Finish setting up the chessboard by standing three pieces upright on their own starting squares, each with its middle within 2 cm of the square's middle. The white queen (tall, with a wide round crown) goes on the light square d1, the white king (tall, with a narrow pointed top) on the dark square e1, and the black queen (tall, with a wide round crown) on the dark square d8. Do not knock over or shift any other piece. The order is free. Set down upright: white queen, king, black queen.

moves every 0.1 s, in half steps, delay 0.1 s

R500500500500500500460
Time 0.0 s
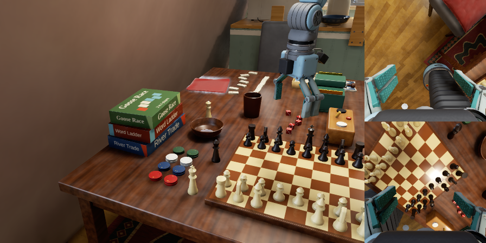C526 R571574431500600500467500594120e603468445 L578575270500600500467500594120e634524290

R494492512500502502460
R487478532499504506460
R478466556498506511460
R471460580499508515461
R471462597498510517500
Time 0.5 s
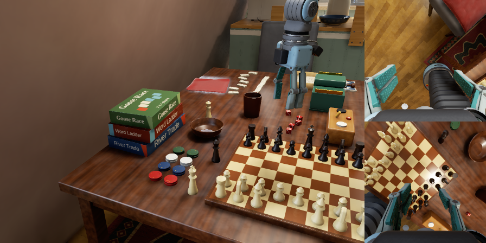C526 R567569440494600499470500595060e609469454 L577575270500600500467500594120e634524290

R474472604498512519500
R474490604501514522500
R473510598501514524500
R469532579501516524500e566662549
R464552547501516524500e536660514
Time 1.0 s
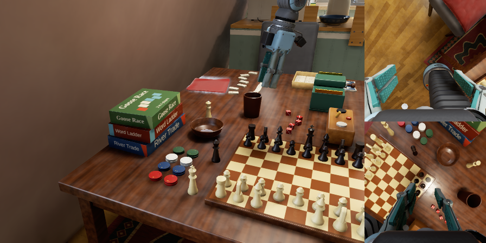C526 R560565466475597496481499598044e629488477 L578575270500600500467500594120e634524290

R450564513501516524500
R438566487499516525500
R429560459499514525500
R424546437501514522500
R425532423501512520500
